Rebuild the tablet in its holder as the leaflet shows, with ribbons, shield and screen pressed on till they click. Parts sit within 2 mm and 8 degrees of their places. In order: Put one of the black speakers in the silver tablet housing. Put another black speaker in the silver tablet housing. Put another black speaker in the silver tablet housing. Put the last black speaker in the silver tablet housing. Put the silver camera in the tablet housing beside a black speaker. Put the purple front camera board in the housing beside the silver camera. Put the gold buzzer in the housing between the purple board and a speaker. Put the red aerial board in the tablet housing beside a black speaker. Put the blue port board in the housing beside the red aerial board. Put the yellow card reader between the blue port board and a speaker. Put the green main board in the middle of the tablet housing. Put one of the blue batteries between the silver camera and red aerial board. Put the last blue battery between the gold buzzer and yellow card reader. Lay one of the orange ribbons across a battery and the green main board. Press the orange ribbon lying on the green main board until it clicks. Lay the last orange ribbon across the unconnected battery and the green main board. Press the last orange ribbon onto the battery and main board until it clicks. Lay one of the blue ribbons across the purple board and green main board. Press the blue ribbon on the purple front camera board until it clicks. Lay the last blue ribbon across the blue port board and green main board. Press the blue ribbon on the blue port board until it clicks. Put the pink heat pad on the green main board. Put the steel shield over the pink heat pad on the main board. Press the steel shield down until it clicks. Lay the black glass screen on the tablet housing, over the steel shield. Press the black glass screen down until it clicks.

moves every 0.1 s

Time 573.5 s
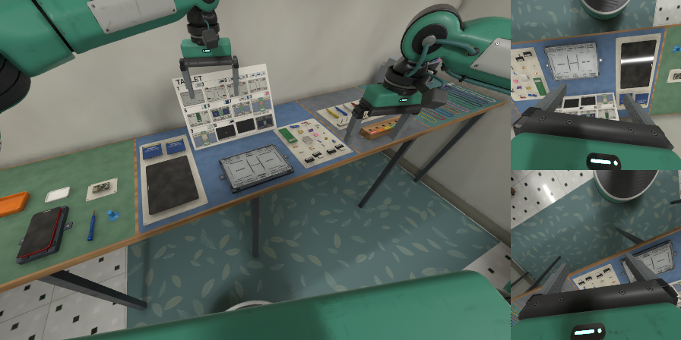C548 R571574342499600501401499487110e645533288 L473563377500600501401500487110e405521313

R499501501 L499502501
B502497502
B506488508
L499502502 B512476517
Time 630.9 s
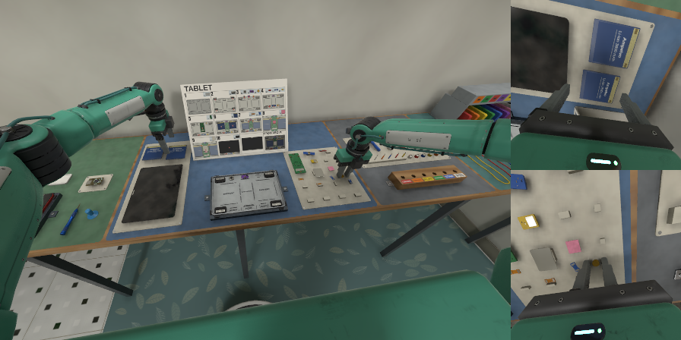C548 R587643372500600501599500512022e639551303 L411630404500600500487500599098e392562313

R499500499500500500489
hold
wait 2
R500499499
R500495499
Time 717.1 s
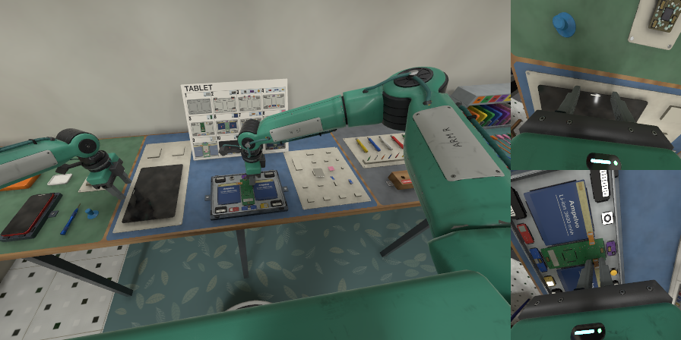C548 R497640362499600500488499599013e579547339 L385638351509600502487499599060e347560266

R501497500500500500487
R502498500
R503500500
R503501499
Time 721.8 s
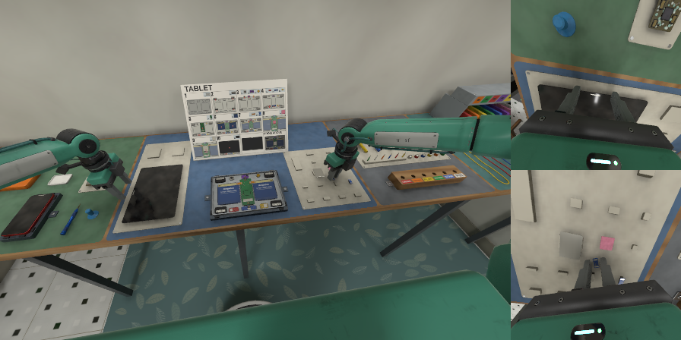C548 R577644370500600501589500545018e635550308 L385638351508600502487499599060e346560266

R500504499
R500503499
R500504499
R500504499500500500491
hold
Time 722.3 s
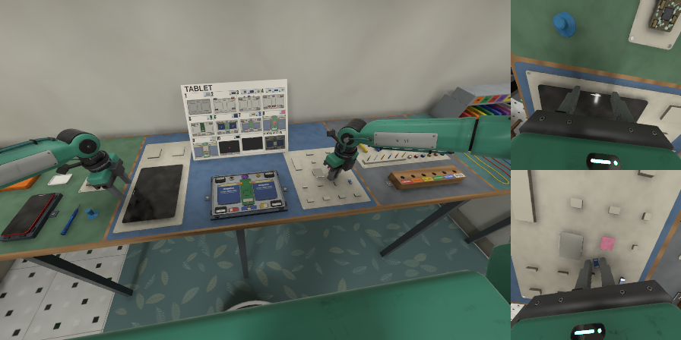C548 R577644371500600501589500545009e635551308 L385638351508600502487499599060e346560266

hold
hold
hold
R501503499
hold
R501502499
hold
R501501499
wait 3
R500500499
R500499499
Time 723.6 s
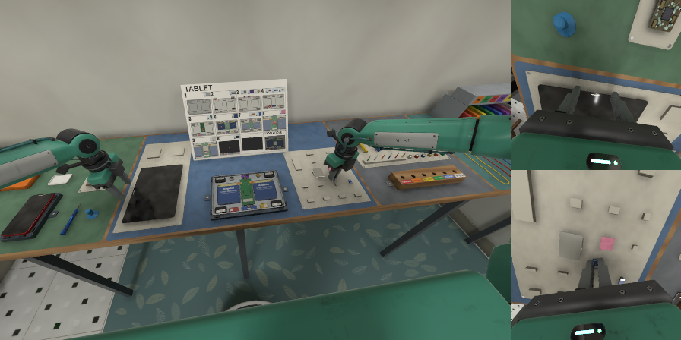C548 R577644370500600501589500545010e635551308 L385638351508600502487499599060e346560266

R500495499
R497489499
R486485499500501500500
R473483498500503500500
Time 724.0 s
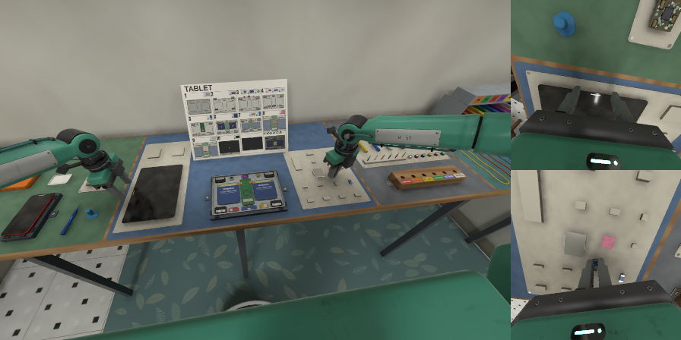C548 R574640370499600501589500545010e634549308 L385638351508600502487499599060e346560266

R461485497500505500500e481490518
R452488497500506500500e473489524
R448492497500506500500e469492526
R447495497500507500500e466493526
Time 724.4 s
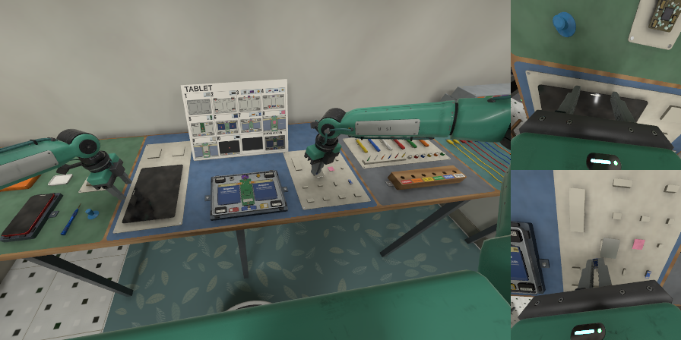C548 R555634369500600501593500537010e624545317 L385638351508600502487499599060e346560266

R447497497500507500500
R447498497500506500500
R448499497500506500500
R447500497500506501500
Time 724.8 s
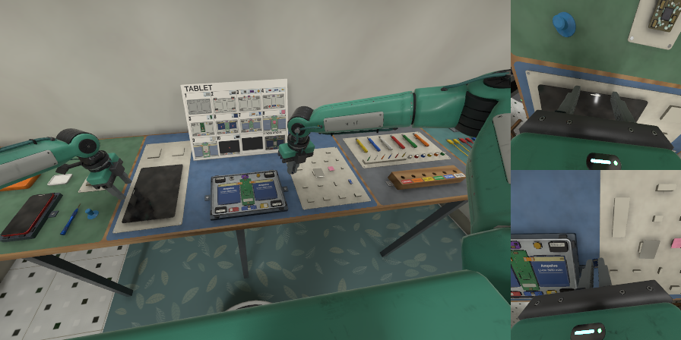C548 R532633368500600501596500528010e608544328 L385638351508600502487499599060e346560266

R447502497500506501500e456499520
R447504497500506500500e455500518
R447505497501506500500e454503516
R449506497501506500500
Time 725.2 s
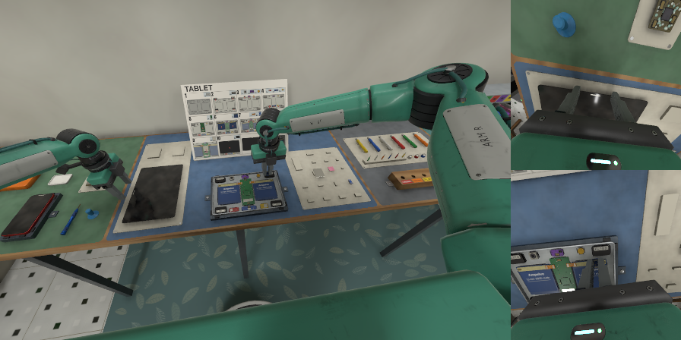C548 R509634368500600500598500519010e589545336 L385638351508600502487499599060e347560266

R455508497500505501500
R463509497500504501500
R475509498
R485507499
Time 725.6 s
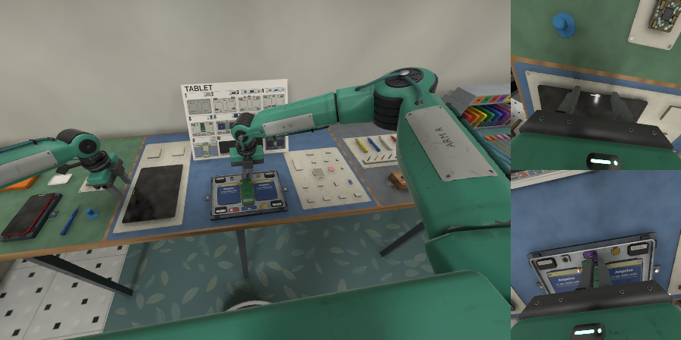C548 R492637367500600500599500513010e574548339 L385638351509600502487499599060e347560265

R494504499
R499501499500501500500
hold
hold
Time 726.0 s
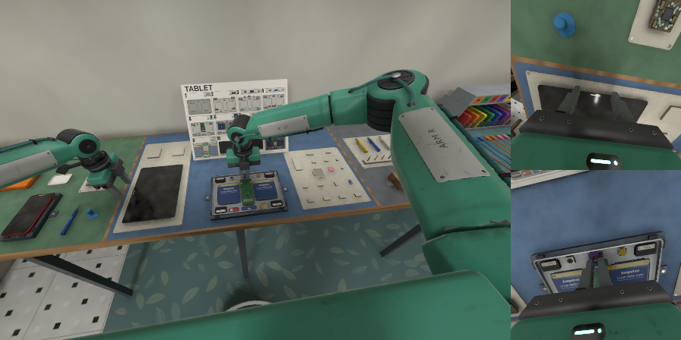C548 R490638367500600500599500512010e572549340 L385638351509600502487499599060e347560266

hold
hold
R502500500
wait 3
R501503500
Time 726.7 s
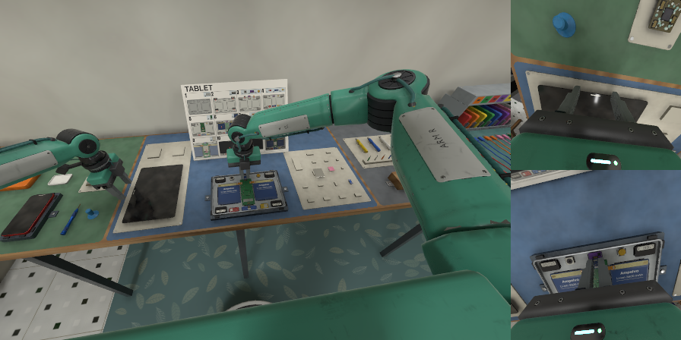C548 R490638367500600500599500512010e572549340 L385638351509600502487499599060e347560266

R501505500
R501505500
R501503500
R501502499
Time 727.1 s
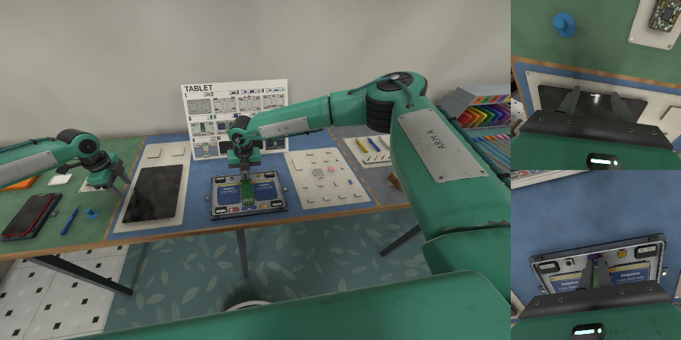C548 R491640367500600500599500512010e572550340 L385638351509600502487499599060e347560266

hold
R500501499500500501500
R500501499500500501503
R501501499
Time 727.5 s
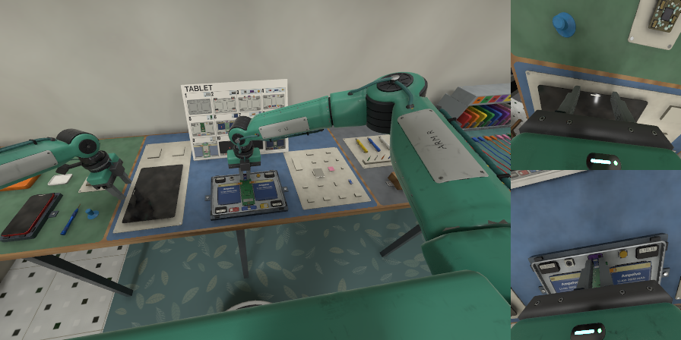C548 R490640367499600500599501512012e572550340 L385638351509600502487499599060e347560266

hold
R501499499
R501498499500500500487
R501498499
hold
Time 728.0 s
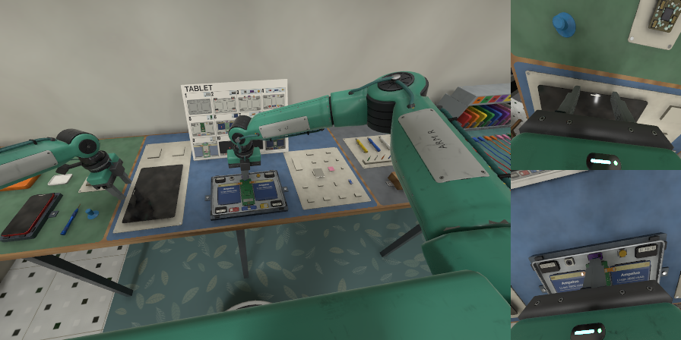C548 R490639367499600500599501512000e573550340 L385638351509600502487499599060e347560266

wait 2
R501501499
R501503499
R501505499
R501505499
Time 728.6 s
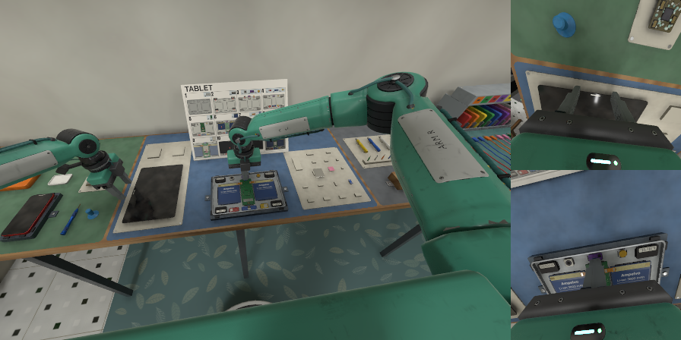C548 R490640367499600500599501512000e573550340 L385638351509600502487499599060e347560266

R501506499
R501507499
hold
hold
R501503499
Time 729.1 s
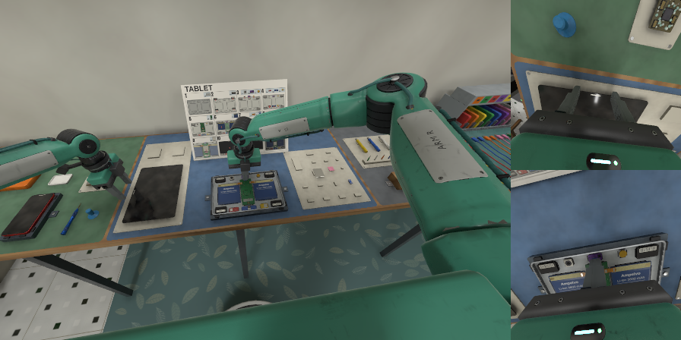C548 R490640367499600500599501512000e572551340 L385638351509600502487499599060e347560266

R501500499
R501495499
R503489499
R515484499
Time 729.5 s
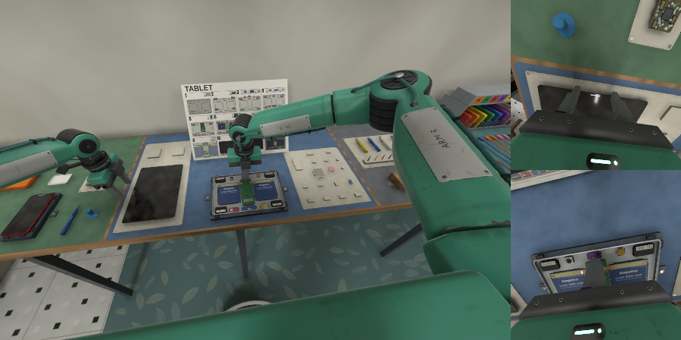C548 R492637367499600500599501512000e574549340 L385638351509600502487499599060e347560266

R529483499
R543485499e538485491
R552489498500500500518
R556493498
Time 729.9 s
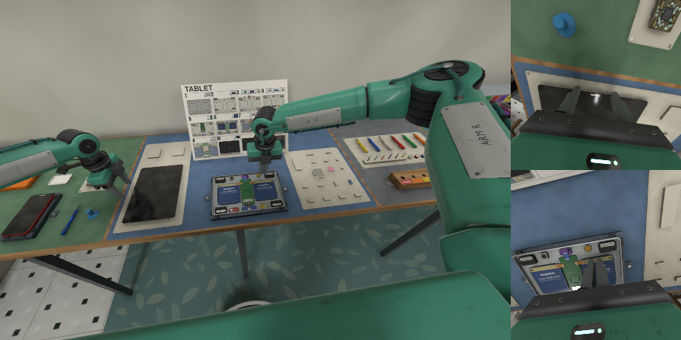C548 R511631367499600501599501512014e589544336 L385638351509600502487499599060e347560266

R556496498
R556497498
R557499498e545496477
R557500498
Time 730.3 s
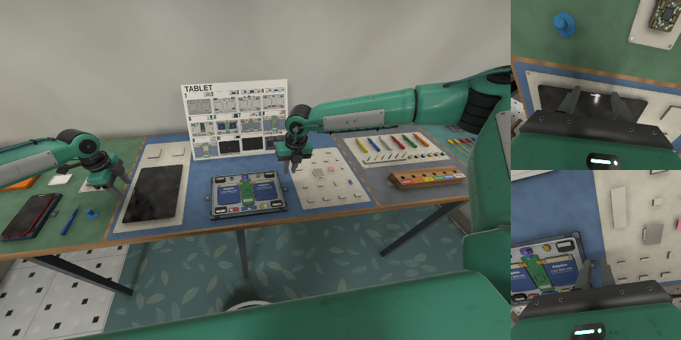C548 R535630366499600501599501512018e610542327 L385638351509600502487499599060e346560266

R556501498
R556502497
R556503498
R556504498e534503470
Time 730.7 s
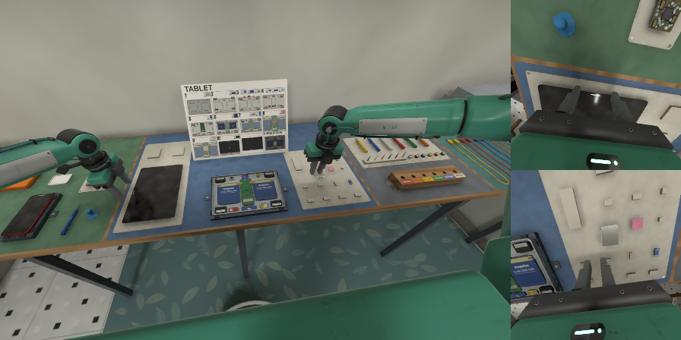C548 R559631365499600501599501512018e628544314 L385638351509600502487499599060e346560266

R556506498e531504470
R555508498e529508470
R554510498e525507471
R547512498
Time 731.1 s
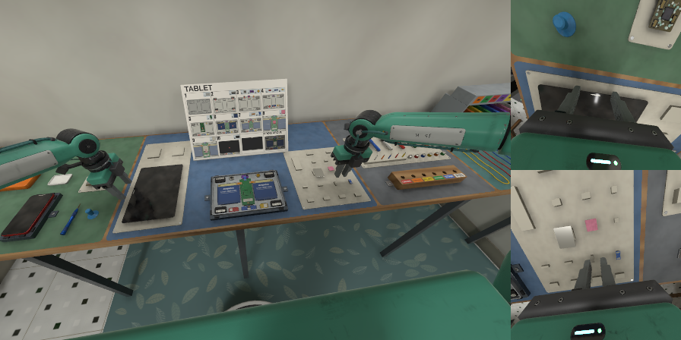C548 R582634365499600501599501512018e640546301 L385637351508600502487499599060e346560266

R538512499
R526510499e512513485
R516508499e508512490
R507505499
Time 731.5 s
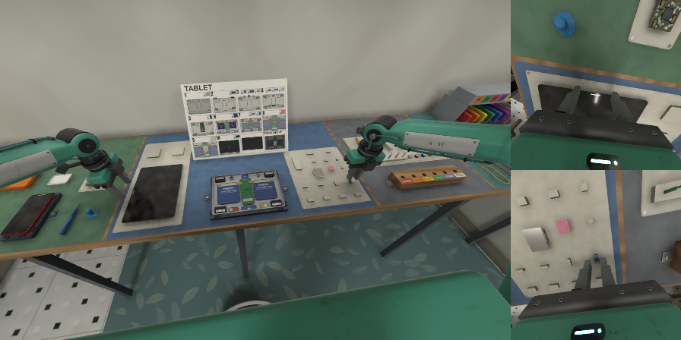C548 R593638364499600500599501512018e645551294 L385637351508600502487499599060e346560266

hold
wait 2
R500501499
hold
R499501499
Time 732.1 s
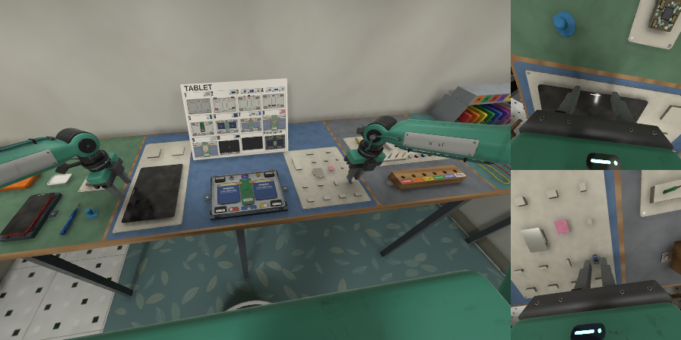C548 R593638364499600501599500512018e645551294 L385637351508600502487499599060e346560266

hold
R499501499
hold
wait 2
R501505499501499500500
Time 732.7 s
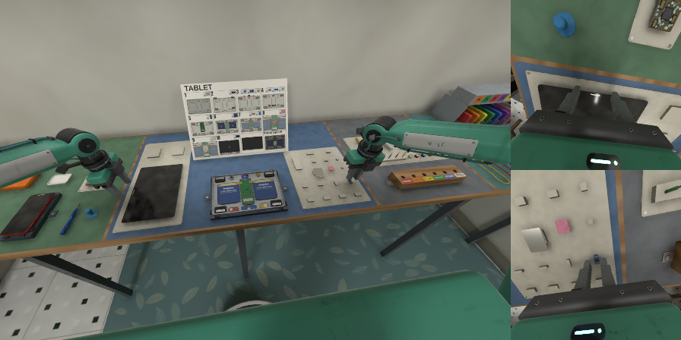C548 R592638364500600501599500512018e645551294 L385637351508600502487499599060e346560266

R501509499
R501510499
R500507499
R500504499
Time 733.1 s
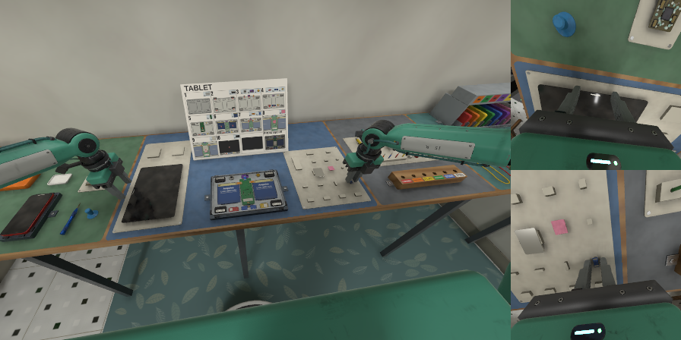C548 R593641364500600501599500513018e645552295 L385637351508600502487499599060e346560266

R500502499
hold
R500501500500500500491
hold
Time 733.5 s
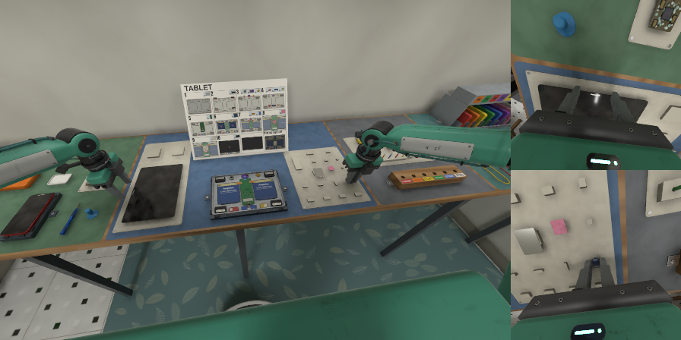C548 R593642364500600501599500513009e645552295 L385637351508600502487499599060e346560266

hold
hold
R500500499
R499495498
R496490498
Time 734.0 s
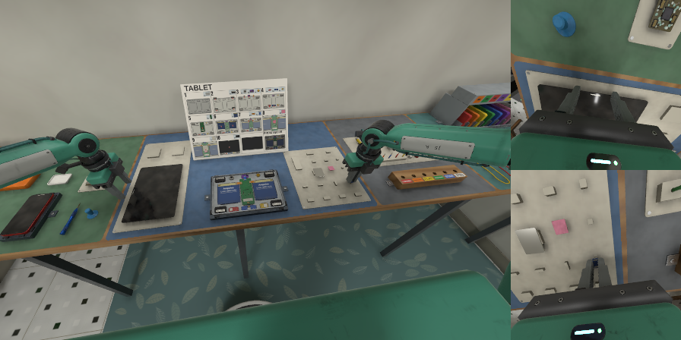C548 R592640364500600501599500513010e645552295 L385637351508600502487499599060e346560266

R485486495
R471486491
R459487488
R451490486e483490522
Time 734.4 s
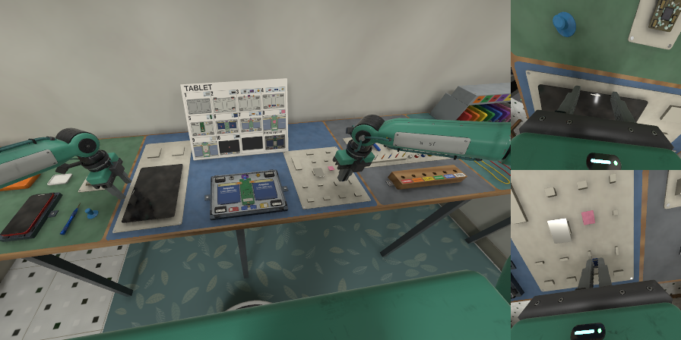C548 R578634361500600501599500513010e643550298 L385637351508600502487499599060e346560266

R448493484
R448495484
R448497484
R447498484e470494530
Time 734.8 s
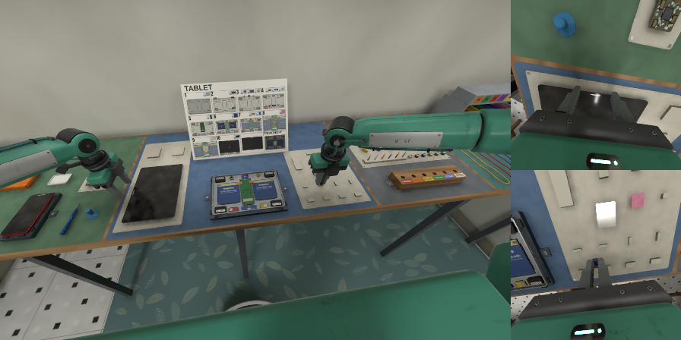C548 R555632354500600501599500513010e634548309 L385637351508600502487499599060e346560266

R447500484e468494530
R448500484e466496529
R448501484e461498529
R448502485e458499528
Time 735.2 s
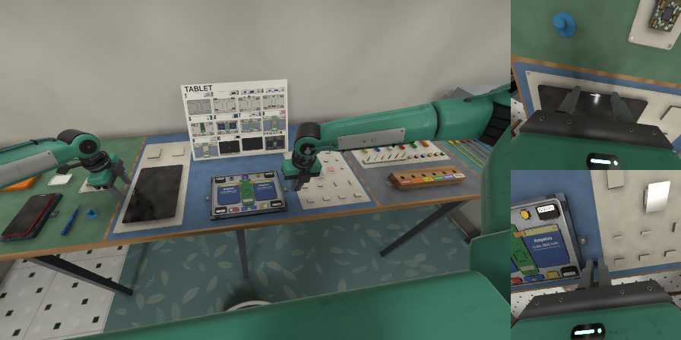C548 R532633348500600501599500513010e618546322 L385638351508600502487499599060e346560266

R447503485e455501527
R447504484e453502525
R448505484e453503522
R450507485e453505519
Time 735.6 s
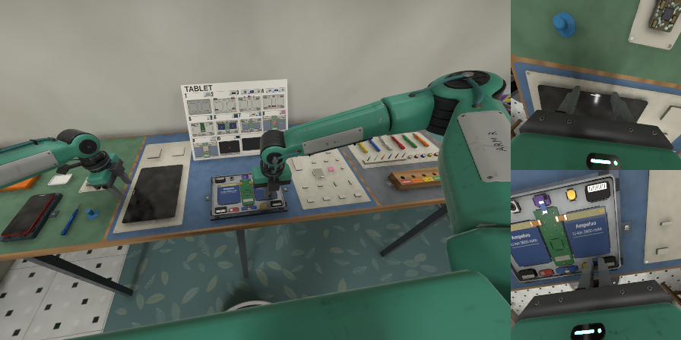C548 R509635341500600501599500513010e598547333 L385638351508600502487499599060e346560266

R456508487
R463509489
R475509492
R485507495
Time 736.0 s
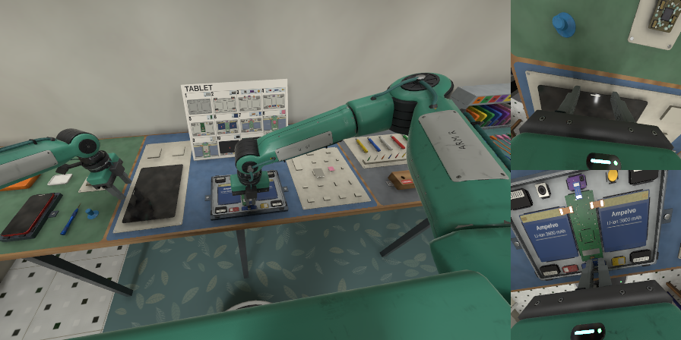C548 R495638338500600501599500513010e583550338 L385638351509600502487499599060e347560266

R494504497
hold
hold
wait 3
R501500500
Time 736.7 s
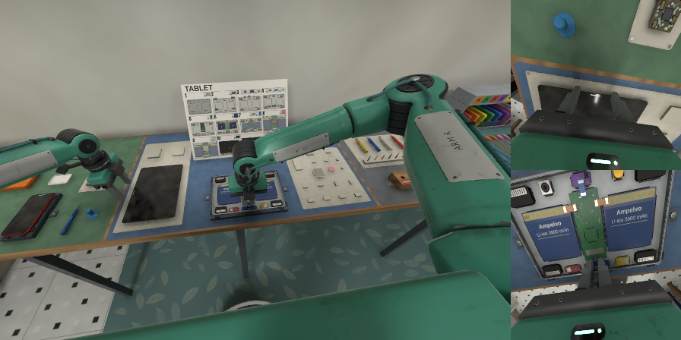C548 R494639337500600501599500513010e581551339 L385638351509600502487499599060e347560266

R502500500
hold
hold
hold
R500503499
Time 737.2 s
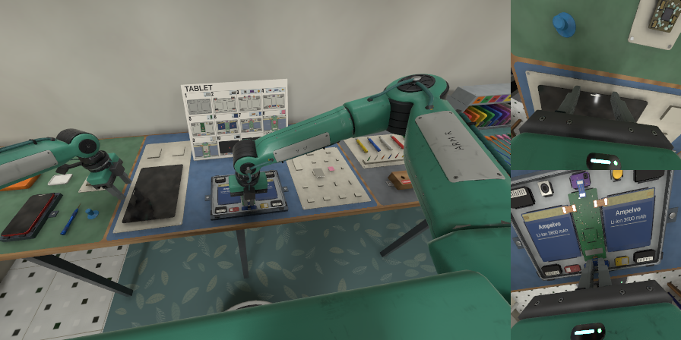C548 R494639337500600501599500513010e581550339 L385638351509600502487499599060e347560266

R500505499500501500500
R501505499
R501503500
R501502500
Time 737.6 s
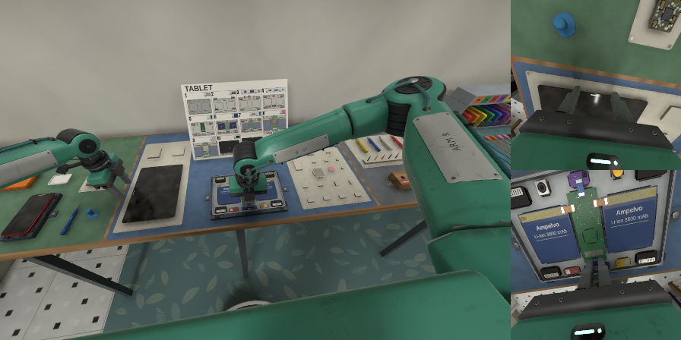C548 R494640337500600501599500512010e581551339 L385638351509600502487499599060e347560266

hold
R501501499
R501501499500500500503
hold
R501500499
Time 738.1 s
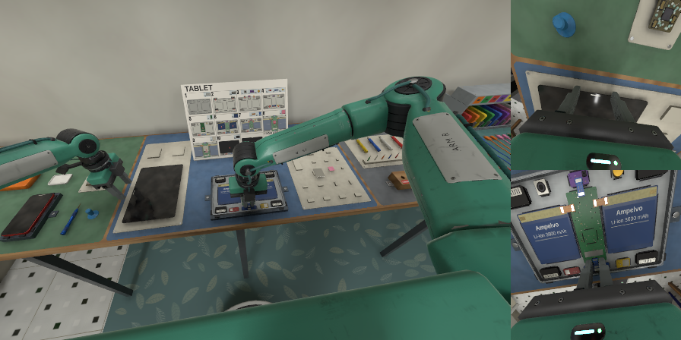C548 R494640337500600501599500512013e581552339 L385638351509600502487499599060e347560266

R501498499
R500497500500500500487
R500498500
hold
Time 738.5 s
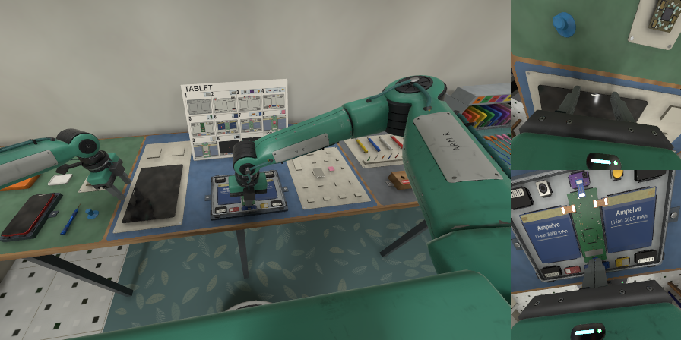C548 R494639338500600501599500512000e581551339 L385638351509600502487499599060e347560266

R501500499
hold
R501502499
R501503499
R501505499
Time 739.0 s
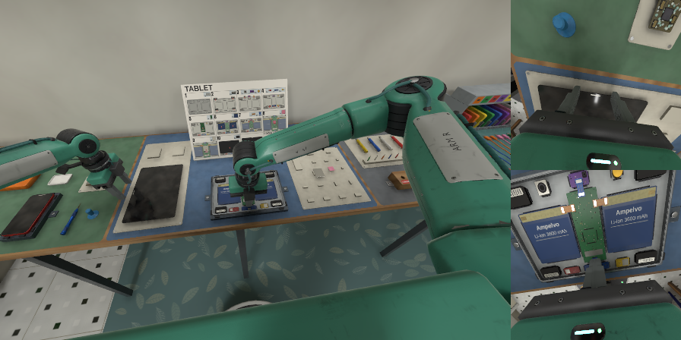C548 R494640337500600501599500512000e581551339 L385638351509600502487499599060e347560266

R501505499
R501505499
R501507499
hold
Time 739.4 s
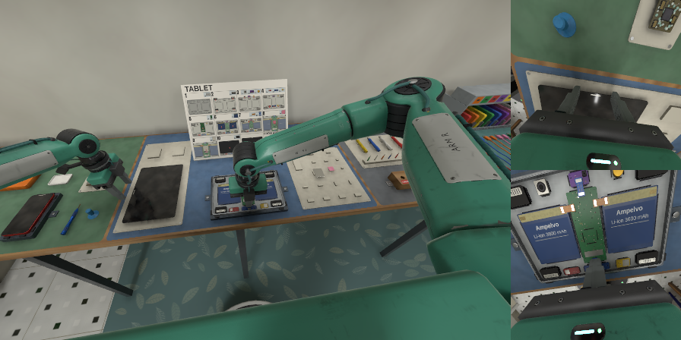C548 R494640338500600501599500512000e581552339 L385638351509600502487499599060e346560266

hold
R501503499
R501500499
R501495499
R503489500
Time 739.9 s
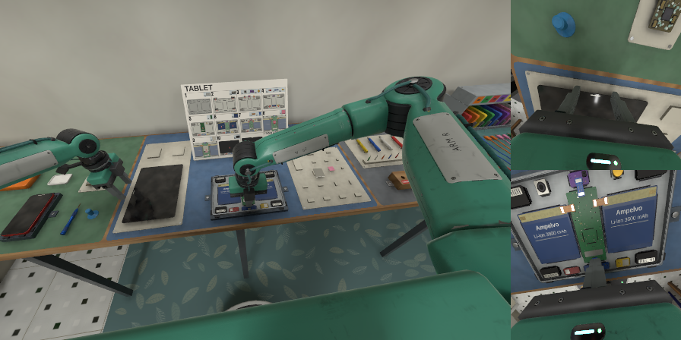C548 R494639337500600501599500512000e581551338 L385638351509600502487499599060e347560266

R512484505
R523483511e524485493
R535486518
R542490522500500500530
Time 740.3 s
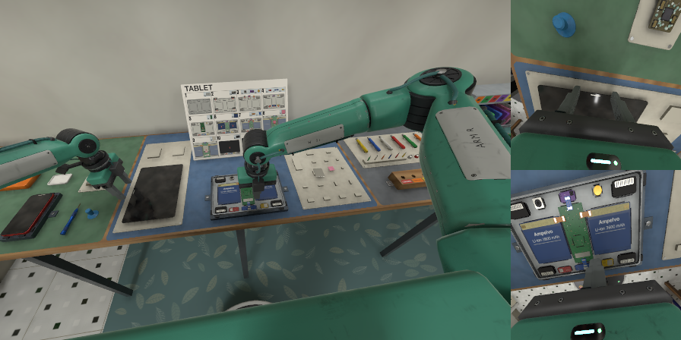C548 R503632342500600501599500512000e591546336 L385638351509600502487499599060e347560266

R546493523
R547495523
R547497524
R546499524e534499482
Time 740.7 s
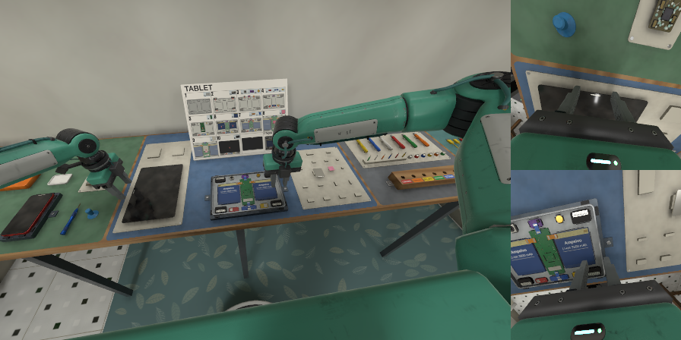C548 R523630352499600501599500513030e608546328 L385638351509600502487499599060e346560266

R547500524e530498482
R546501523e528500482
R547502524e526502482
R546503523
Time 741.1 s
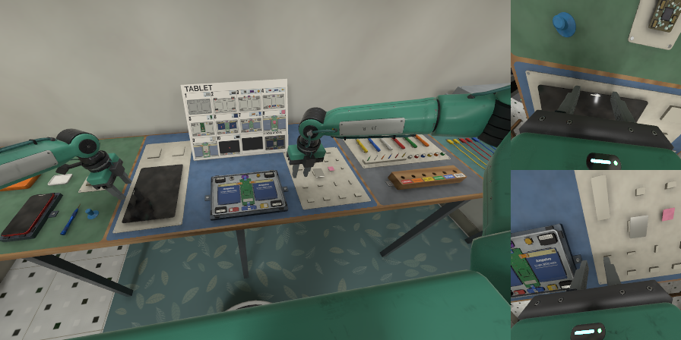C548 R543630363499600501599500513030e621546320 L385638351509600502487499599060e346560266

R547505524
R546506524
R546508524
R544509523
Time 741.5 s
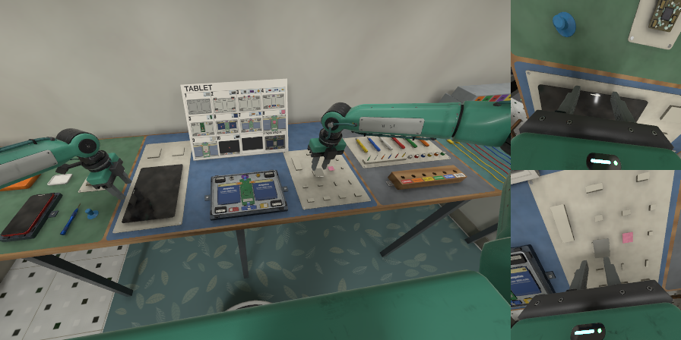C548 R563632373499600501599501513030e629549314 L385638351508600502487499599060e346560266

R539511520e508504493
R532512515e504504497
R522511510e502503498
R514509506
